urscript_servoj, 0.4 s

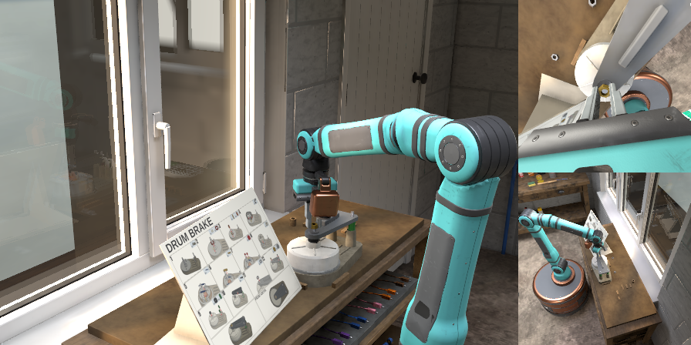R joints 26 -14 122 0 73 -163, 451 -192 882, 0 0 -100, -69 -72 0, 18. Base. Camera -388 1252 1564, 55 -78 -31, -82 -58 1
servoj([0.4583, -0.2499, 2.1236, -0.0008, 1.2699, -2.8378])
rq_move(213)
set_base([0.000, 0.000, 0.0000])

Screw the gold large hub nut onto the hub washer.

servoj([0.4576, -0.2489, 2.1271, -0.0010, 1.2653, -2.7762])
rq_move(255)
set_base([0.000, 0.000, 0.0001])
